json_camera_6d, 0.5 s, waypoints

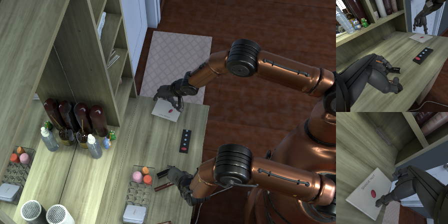R -13 -38 1919, 2 49 87, -92 -33 21, 53, tips 12 -6 105, 13 84 105, 5 36 62, -8 34 55. L 50 218 1738, 25 2 97, 90 37 -24, 19, tips 13 -17 90, 14 -62 91, 5 -36 62, -9 -34 56. Camera 1693, -3 -49 -87
{"right": {"position": [-0.013, -0.038, 1.919], "rotation": [-0.384, 0.810, -0.442, -0.923, -0.325, 0.206], "gripper": 0.053, "thumb": [0.012, -0.006, 0.105], "index": [0.013, 0.084, 0.105], "middle": [0.005, 0.036, 0.062], "ring": [-0.008, 0.034, 0.055]}, "left": {"position": [0.050, 0.218, 1.738], "rotation": [0.362, -0.930, -0.070, 0.898, 0.367, -0.242], "gripper": 0.019, "thumb": [0.013, -0.017, 0.090], "index": [0.014, -0.062, 0.091], "middle": [0.005, -0.036, 0.062], "ring": [-0.009, -0.034, 0.056]}}

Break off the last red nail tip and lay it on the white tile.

{"right": {"position": [-0.001, -0.027, 1.904], "rotation": [-0.359, 0.819, -0.448, -0.933, -0.302, 0.195], "gripper": 0.044, "thumb": [0.014, 0.001, 0.101], "index": [0.013, 0.073, 0.097], "middle": [0.005, 0.036, 0.062], "ring": [-0.008, 0.034, 0.055]}, "left": {"position": [0.050, 0.218, 1.738], "rotation": [0.361, -0.930, -0.070, 0.898, 0.367, -0.242], "gripper": 0.019, "thumb": [0.013, -0.017, 0.090], "index": [0.013, -0.062, 0.091], "middle": [0.005, -0.036, 0.062], "ring": [-0.009, -0.034, 0.055]}}
